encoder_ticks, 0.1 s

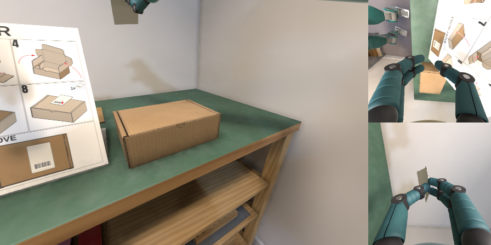R joints 83 51 -54 97 19 -40 65, 694 -56 1207, 90 42 -7, 6 3 100, 0, tips 0 -7 144, 12 5 146, -12 4 146. L joints 113 71 -87 108 114 -76 -106, 442 158 1065, 4 -17 -99, 97 26 -1, 20, tips 0 19 146, 12 -18 147, -12 -18 147. Torso joints 475. Base. Head -20 25. Camera 194 -32 1060, 85 -31 -42, -34 -94 0
2988,2628,1433,3147,2259,1598,2790,0,0,-7,144,12,5,146,-12,4,146,3334,2851,1053,3278,3340,1183,841,20,0,19,146,12,-18,147,-12,-18,147,475,0,0,2048,1824,2333

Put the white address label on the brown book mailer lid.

2987,2629,1434,3149,2258,1597,2791,0,0,10,135,12,-9,140,-12,-11,139,3335,2852,1053,3280,3340,1183,841,20,0,19,146,12,-18,147,-12,-18,147,475,-2,-20,2037,1824,2333
